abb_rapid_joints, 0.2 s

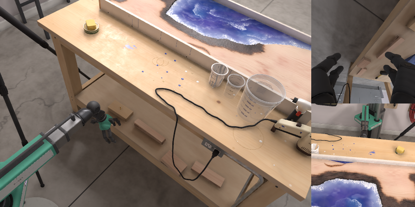R joints -45 55 77 -22 -78 -27, 578 409 551, 40 -11 -91, 26 96 0, 106, tips 19 -61 146, 18 61 147, -18 61 147, -18 -61 147. Torso joints 444. Camera 616 -393 1870, 14 60 -79, 99 -12 9
MoveAbsJ [-45.5,54.9,77.0,-21.9,-78.1,-27.0], vmax, fine, tool0;
g_MoveTo 106.0;
Set_thumb [18.7,-61.1,146.5];
Set_index [18.4,60.9,146.7];
Set_middle [-18.4,61.0,146.7];
Set_ring [-18.4,-60.7,146.9];
Set_torso [444.4];

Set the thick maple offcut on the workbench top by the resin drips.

MoveAbsJ [-45.4,54.9,77.1,-21.8,-78.2,-27.0], vmax, fine, tool0;
g_MoveTo 106.2;
Set_thumb [18.7,-61.2,146.4];
Set_index [18.4,61.3,146.7];
Set_middle [-18.4,61.3,146.6];
Set_ring [-18.4,-61.0,146.8];
Set_torso [418.4];
